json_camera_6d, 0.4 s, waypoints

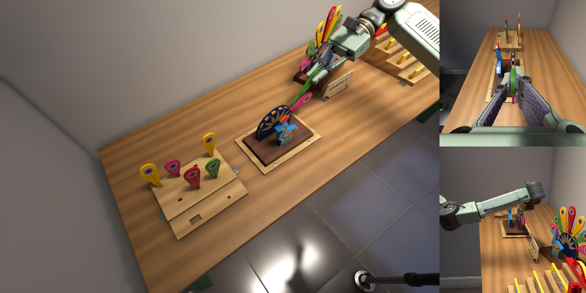R 275 -202 612, -68 70 21, -54 -67 51, 5. Base. Camera 602, -9 -55 -83
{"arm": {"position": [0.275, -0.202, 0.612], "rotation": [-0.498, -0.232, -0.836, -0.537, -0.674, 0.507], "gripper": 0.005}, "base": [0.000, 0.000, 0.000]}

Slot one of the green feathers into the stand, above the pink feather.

{"arm": {"position": [0.277, -0.201, 0.615], "rotation": [-0.499, -0.231, -0.835, -0.537, -0.674, 0.507], "gripper": 0.000}, "base": [0.000, 0.000, 0.000]}
